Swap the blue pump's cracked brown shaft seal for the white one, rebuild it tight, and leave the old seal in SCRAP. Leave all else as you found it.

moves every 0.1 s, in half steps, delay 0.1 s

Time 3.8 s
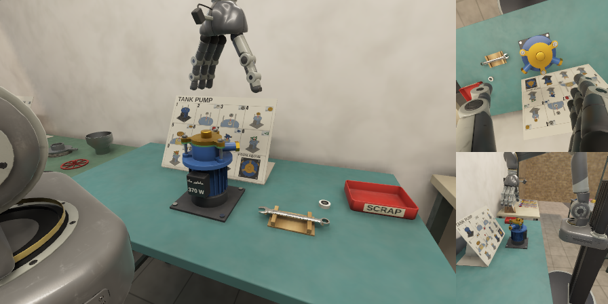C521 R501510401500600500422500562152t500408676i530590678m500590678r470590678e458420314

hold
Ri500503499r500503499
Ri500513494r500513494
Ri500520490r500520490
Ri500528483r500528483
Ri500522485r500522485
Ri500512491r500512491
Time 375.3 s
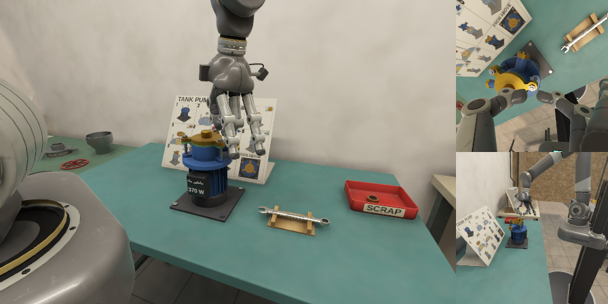C521 R499536382488598513545517412015t500479658i530624657m500518660r470624657e459418304

R510454500478500480500
R508474499488500486500
R503492500
hold
hold
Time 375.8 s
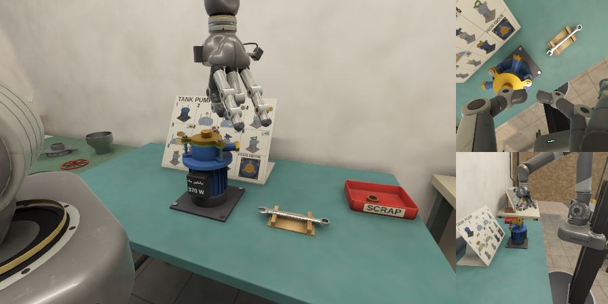C521 R501528382500600501545500411015t500479658i530624657m500518660r470625657e455418304

hold
Rt500492508i500496504m500508507r500495504
Rt500472519i500485511m500531518r500485512
Rt500445520i500474517m500549519r500474517
Rt500442511i500471516m500557510r500471516
R500500500t500455501i500480511r500479511
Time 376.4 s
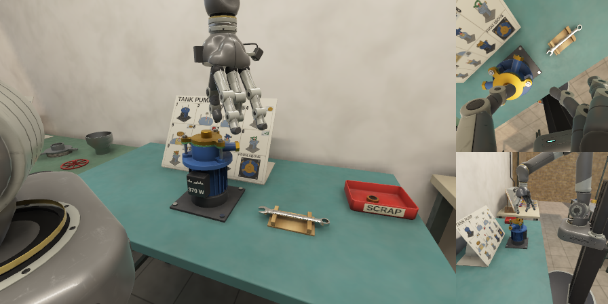C521 R501528382500600501545500411088t500444679i530605671m500556680r470606671e455418304

Rt500474496i500490505
Rt500487497m500511498
Rt500494498
R503500500t500502499i500495500m500497499r500495500
R511502495500502500500t500511500i500487501m500489500r500488500
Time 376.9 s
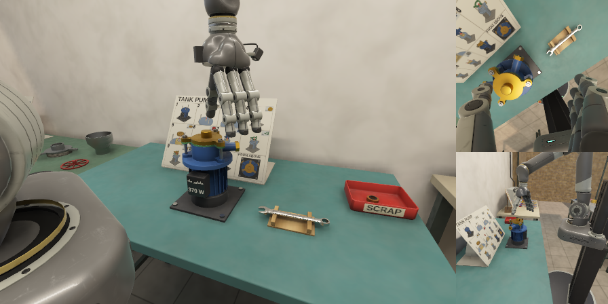C521 R501528382500600501545500411152t500408676i530591678m500589678r470590678e455418304

R520504492500504500500t500511500i500488500m500489500
R523504492499506502500t500510499i500489499m500490499r500490499
R524506490497506500500t500508499i500490499m500490499r500490499
R524508490498506499500t500506500i500489500m500489500r500489500
R526510491500508500500t500506500i500488500m500488500r500488500
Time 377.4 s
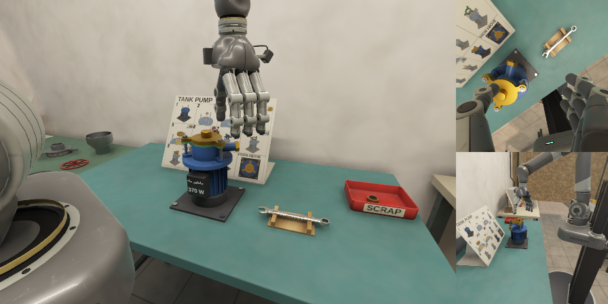C521 R506529380500600499542499409124t500423676i530572678m500571678r470572678e458418305

R530514489500510500500t500507499i500488500m500488500r500488500
R532520489500512500500t500508499i500488500m500488500r500488500
R532522489500512500500t500508499i500488500m500488500r500488500
R531522487500512500500t500509500i500488500m500488500r500488500
R532524489500512497500t500510500i500488500m500488500r500488500
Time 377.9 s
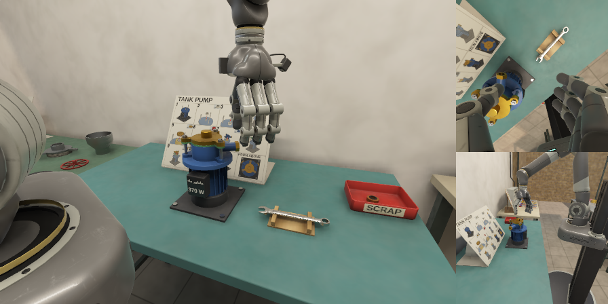C521 R516535376499600499531500405093t500434676i530552678m500551678r470552678e464419307

R531524487500514497500t500511500i500488500m500488500r500488500
R530524489500514500500t500511500i500488500m500488500r500488500
R530526489500514500500t500511500i500488500m500488500r500488500
R531526487498516499500t500512500i500488500m500488500r500488500
R531526487498516499500t500512500i500488500m500488500r500488500
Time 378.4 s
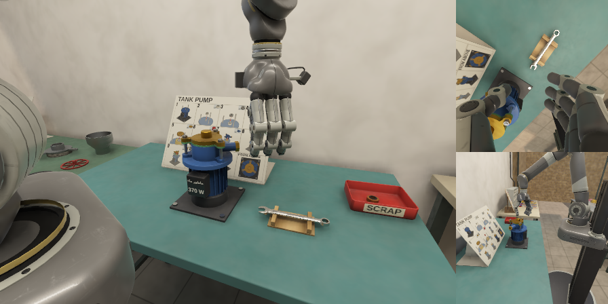C521 R524542373499600499517499401060t500449676i530534678m500533678r470535678e471421309

R530528489500514500500t500512500i500489500m500495500r500489500
R529528491500514500500t500512500i500495500m500495500r500495500
R527528490500516500500t500512500i500496500m500496500r500496500
R527528490498516499500t500512500e527510504
R528528488500516497500t500505500i500499500m500499500r500499500
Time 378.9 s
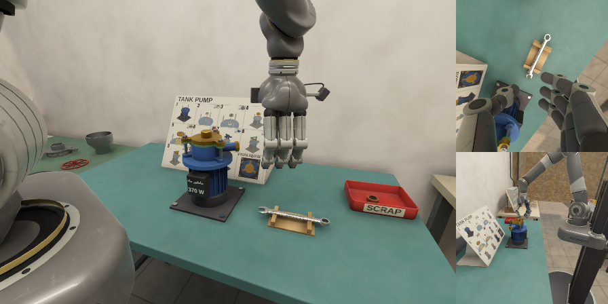C521 R531549370499600498503498400037t500465676i530524678m500525678r470525678e477423312

R527530490500516500500t500503499i500498499m500497499r500497499
R526530491500514500500t500503500i500499500m500499500r500499500
R523532492498514499500t500505500i500501500
R523532492500514497500i500501500m500501500
R523532492501514498500t500501500i500499500m500499500
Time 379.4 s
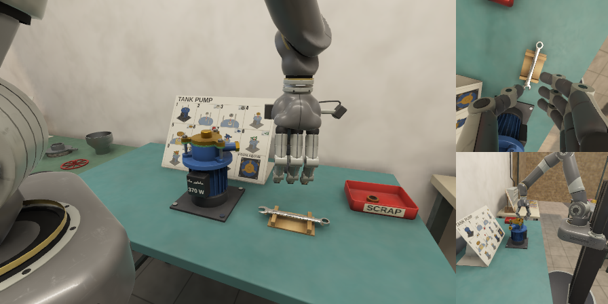C521 R539559367499600497487497401027t500472676i530524678m500523678r470523678e486428315

R521532491500514500500t500504498i500497499m500498499r500497499
R520534492498512499500t500501500i500500501m500501500r500501500
R518534495498510499500i500501500m500501500r500501500
R515534496500510500500t500500501
R515534493500510500500i500501500
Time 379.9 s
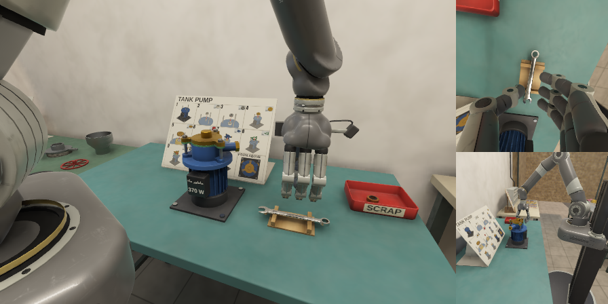C521 R545569366498600497476496403026t500474676i530523678m500523678r470523678e493433318

R515534493501508498500
R510530497501508498500
R505524496
R504520498498504499500e513510502
R503518500
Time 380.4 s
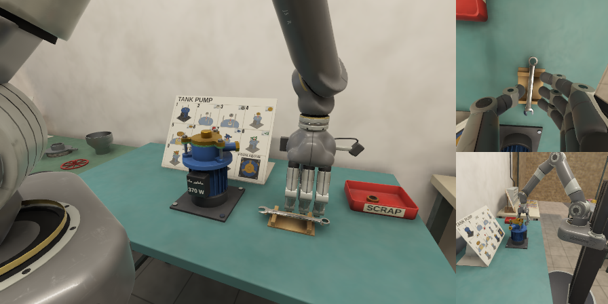C521 R547577364499600497470496405026t500474676i530524678m500523678r470524678e497436320

R500518500500502500500
R500518500
hold
R500502500
hold
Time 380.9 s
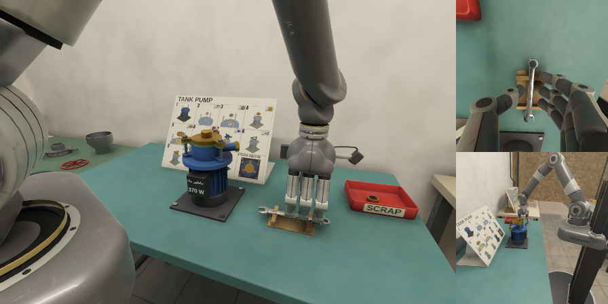C521 R548580364499600497469496405026t500474676i530524678m500523678r470524678e499438321

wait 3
R500500500
hold
hold
R503508500
R504516501
R504524501
R502526501
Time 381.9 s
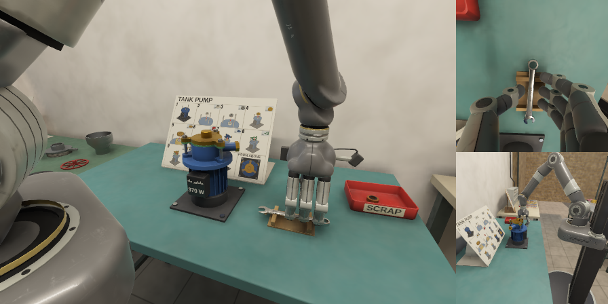C521 R548582364499600497469496405026t500474676i530524678m500523678r470524678e500439322

R500518500
hold
hold
hold
Rt500505500i500495500m500496500r500496500
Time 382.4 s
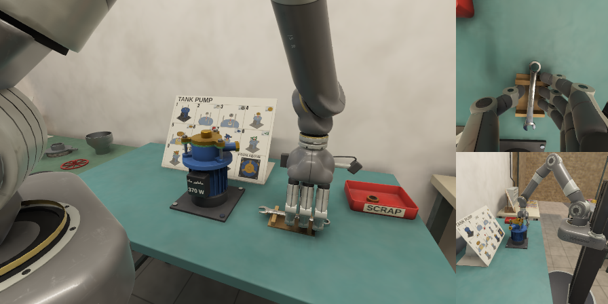C521 R548586364499600497469496405026t500474676i530524678m500523678r470524678e502441324

hold
Rt500505500i500495500m500496500r500495500
Rt500505500i500495500m500496500r500495500
Rt500505500i500495500m500496500
Rt500505500i500495500m500496500r500495500
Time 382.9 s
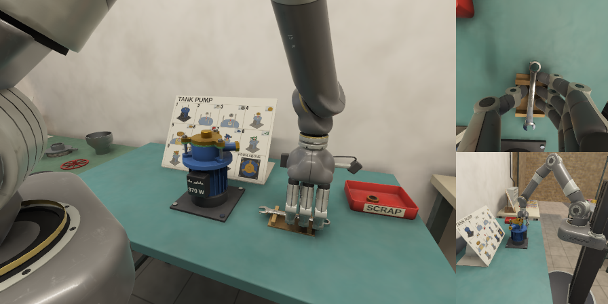C521 R548586364499600497469496405014t500480676i530517678m500517678r470517678e502441324

Rt500505500i500494500m500496500r500495500
Rt500500499i500499500m500496500r500495500
Rt500502499i500498499m500501500r500499500
Rt500512495i500494497m500496498r500495498
Rt500522491i500489496m500492497r500491496
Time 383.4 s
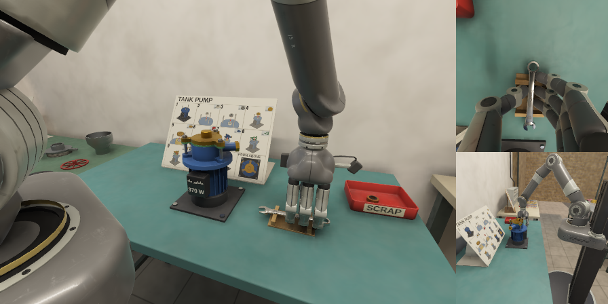C521 R548586364499600497469496405010t500482676i530515678m500515678r470514678e502441324

Rt500527487i500485494m500487495r500487494
hold
Rm500487495r500486494
Ri500485494
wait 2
R501470513500486500500
R501438530502468501500
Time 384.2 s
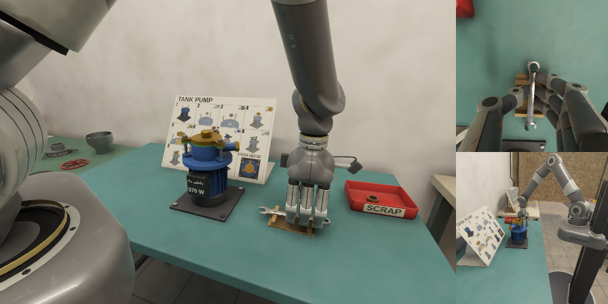C521 R548586364499600497469496405007t500484675i530514678m500514678r470514678e502441324

R497416554503442502500
R488408572502418504500
R473412581502410504500e487486491
R458420581502408504500e487488494
R445424571502408504500e481488496
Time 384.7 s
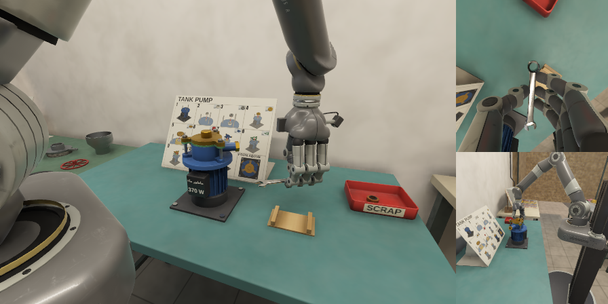C521 R544562382499600498537499407007t500484675i530514678m500514678r470514678e496435320

R432428565502408504500e476484496
R422430555505408503500e472480490
R416432544505408503500e469478485
R407434528502406504500
R404434516503408502500
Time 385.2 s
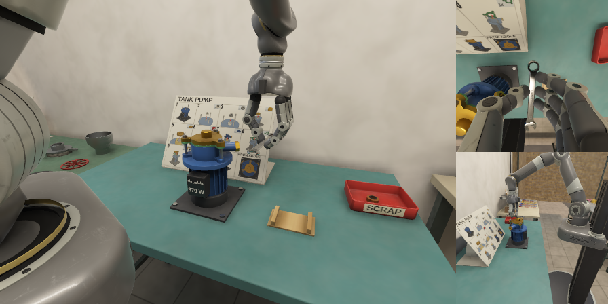C521 R526544397498600499593502463007t500484675i530514678m500514678r470514678e489430318

R402434500505408503500
R404434487504410505500
R412440475502414504500
R423446468503420502500
R434450461503428502500
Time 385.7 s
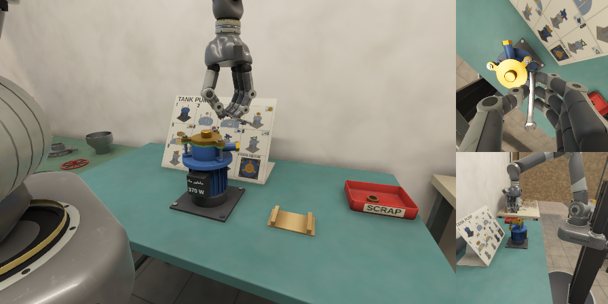C521 R497524395497600501583502555007t500484675i530514678m500514678r470514678e466420306

R447454458503436502500
R454458458500440503500
R455460456500440503500
R458460451502440501500e407502469
R462458446503438500500e419506463
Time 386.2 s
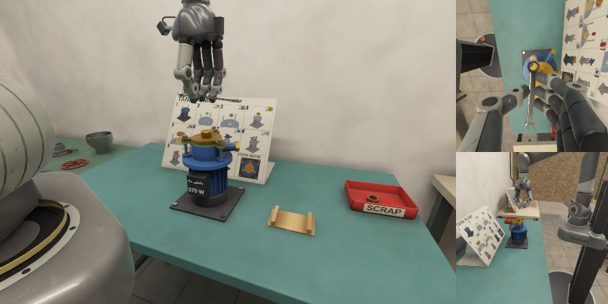C521 R484513385496600502540500592007t500484675i530514678m500514678r470514678e442417300

R469472454502446501500e440506468
R482496463500458503500
R489512470500464503500
R491516471502466501500
R489514470500468500500
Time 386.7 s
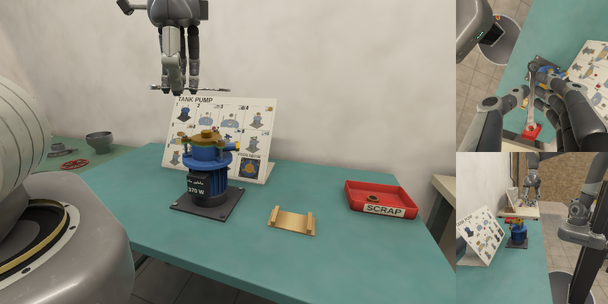C521 R476509373495600503489497599007t500484675i530514678m500514678r470514678e425419290

R491520467500464500500e502502470
R504542459503448500500e519498459
R517560448506434499500r500485493e525498461
R529576445506426499500e529496476
R541592445506418499500
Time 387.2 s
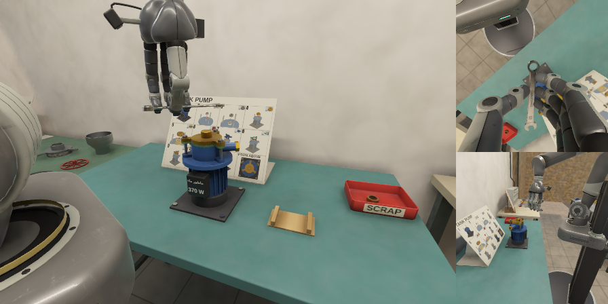C521 R477521361494600503442494581007t500484675i530514678m500514678r470514678e429419282

R541590458504432498500
R530576475504456498500
R515546489502478497500
R505516496
hold
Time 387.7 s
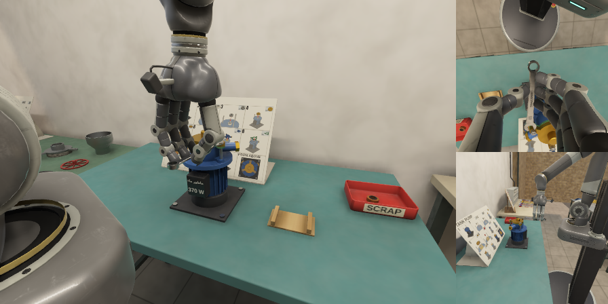C521 R485540353493600503412492547007t500484675i530514678m500514678r470514678e437417286

hold
R499500502500500500500
hold
hold
hold
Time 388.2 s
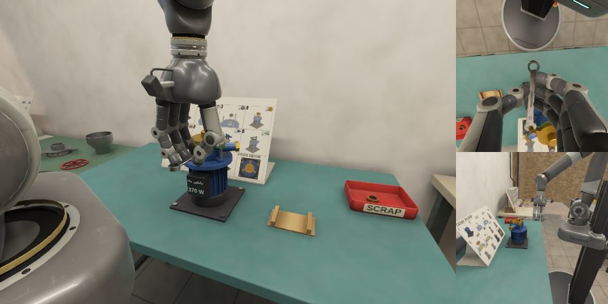C521 R484540353494600503412493547007t500484675i530514678m500514678r470514678e437417286

hold
R503500507
R502502514
R502502518
R500502517503502500500
R500500510
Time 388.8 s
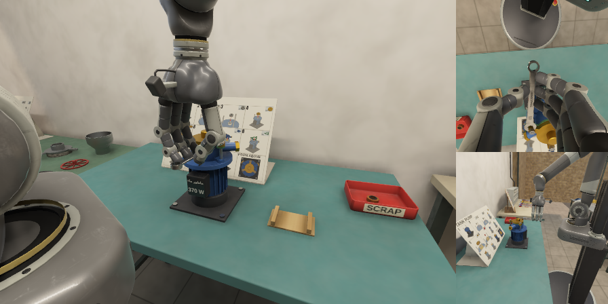C521 R485541357494600504413492548007t500484675i530514678m500514678r470514678e439417289

R502500504500498500500
R509500501500496500500
R514500498500492500500
R522500493500482500500
R527500492501472498500
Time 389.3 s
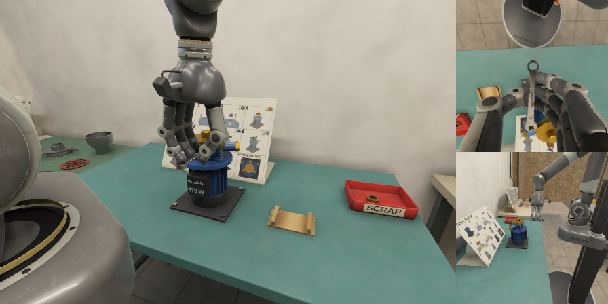C521 R488541356493600503409492541007t500484675i530514678m500514678r470515678e441417290

R529500493501470498500
R529500496500470500500
R524500500500476500500
R515498503500484500500
R506498509501492498500
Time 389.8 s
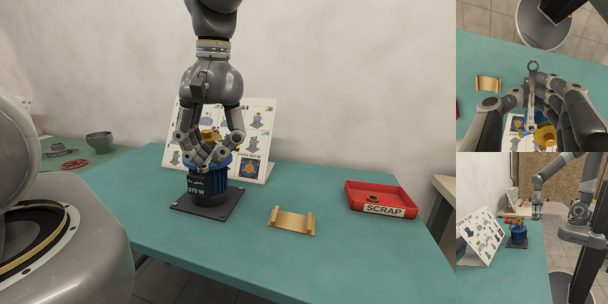C521 R494541355492600502402492518007t500484675i530514678m500514678r470515678e444417292

R502500511501496498500
R502498511
hold
hold
R500498503
